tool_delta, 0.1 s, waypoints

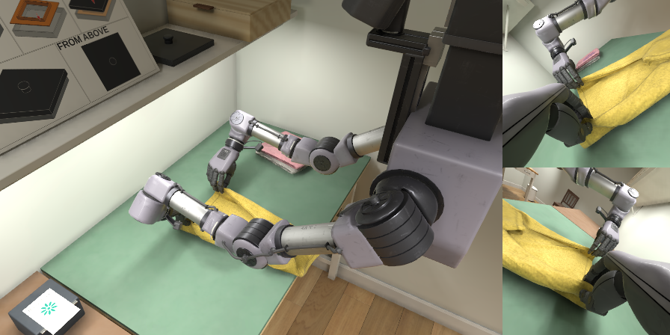R -90 893 1040, -12 98 -16, -56 -20 -80, 0, tips 17 45 120, 22 59 125, 5 59 125, -11 54 122, -30 55 109. L -188 894 878, 9 98 17, -46 20 -87, 0, tips 15 -45 121, 21 -59 126, 5 -56 124, -11 -51 122, -29 -53 109. Base. Camera 938, 0 61 79, 100 -1 0

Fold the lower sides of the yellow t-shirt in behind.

R499511502497501497500t501517492i499486495m500492497r500500500l499501500 L499486501503501503500t503481491i499518493m500506497r500499500l500499500 B500500500
